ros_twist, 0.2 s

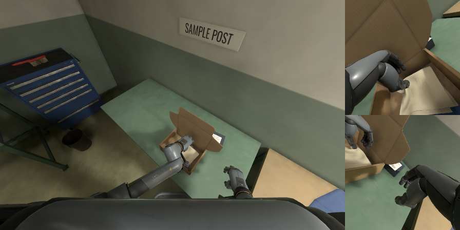R 239 -286 156, 17 -4 -99, 94 -30 17, 36, tips 17 20 124, 26 73 125, 6 73 125, -15 73 121. L 433 -102 104, 17 -14 -98, -74 64 -22, 30, tips 17 -24 123, 26 -70 124, 6 -70 124, -15 -70 121. Base. Head 0 52. Camera 125 0 836, 61 0 -79, 0 -100 0

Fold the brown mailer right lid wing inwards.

right_twist: {linear: {x: 0.000, y: 0.000, z: 0.000}, angular: {x: 0.00, y: 0.00, z: 0.00}}
right_gripper: {position: 0.037}
right_thumb: {thumb_x: 0.000, thumb_y: 0.000, thumb_z: 0.000}
right_index: {index_x: 0.000, index_y: 0.000, index_z: 0.000}
right_middle: {middle_x: 0.000, middle_y: 0.000, middle_z: 0.000}
right_ring: {ring_x: 0.000, ring_y: 0.000, ring_z: 0.000}
left_twist: {linear: {x: -0.003, y: 0.055, z: 0.075}, angular: {x: 0.03, y: 0.08, z: 0.00}}
left_gripper: {position: 0.030}
left_thumb: {thumb_x: 0.000, thumb_y: 0.000, thumb_z: 0.000}
left_index: {index_x: 0.000, index_y: 0.000, index_z: 0.000}
left_middle: {middle_x: 0.000, middle_y: 0.000, middle_z: 0.000}
left_ring: {ring_x: 0.000, ring_y: 0.000, ring_z: 0.000}
cmd_vel: {linear: {x: 0.000, y: 0.000}, angular: {z: 0.00}}
head: {pan: 0.00, tilt: 0.00}
